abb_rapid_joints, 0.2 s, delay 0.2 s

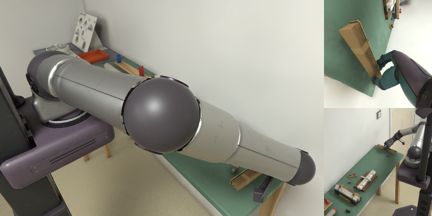R joints 82 83 48 70 2 51 -164, 507 -359 55, 64 -8 -76, 12 99 0, 24, tips 15 28 124, 23 67 125, 7 67 125, -10 43 56, -20 38 54. Torso joints 832. Base. Camera -29 -531 594, 50 66 -56, 77 -63 -5
MoveAbsJ [81.8,83.3,47.8,69.6,2.2,51.4,-164.4], vmax, fine, tool0;
g_MoveTo 24.4;
Set_thumb [15.2,28.0,123.5];
Set_index [23.3,67.3,125.1];
Set_middle [6.7,67.5,124.7];
Set_ring [-9.9,43.2,56.1];
Set_little [-20.4,37.9,54.0];
Set_torso [832.0];
Set_base [0.0,0.0,0.0];

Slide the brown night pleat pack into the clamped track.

MoveAbsJ [95.4,84.2,57.5,100.6,-1.7,3.2,-152.2], vmax, fine, tool0;
g_MoveTo 9.5;
Set_thumb [16.1,44.8,118.6];
Set_index [22.6,58.7,122.6];
Set_middle [5.9,60.1,122.5];
Set_ring [-10.1,43.5,55.7];
Set_little [-19.8,38.0,54.2];
Set_base [0.0,-0.2,0.0];
